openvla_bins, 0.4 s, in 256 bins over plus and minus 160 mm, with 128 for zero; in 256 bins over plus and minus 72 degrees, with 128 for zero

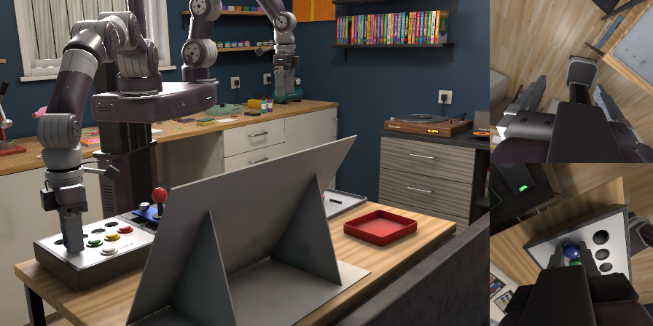R -339 157 943, 3 97 24, -55 -19 81, 32. L 136 -244 1614, 3 97 25, -39 25 -89, 94. Base. Camera 1263, -3 -97 -25

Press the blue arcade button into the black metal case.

128 131 129 128 128 128 59 128 128 128 128 128 128 255 128 128 128
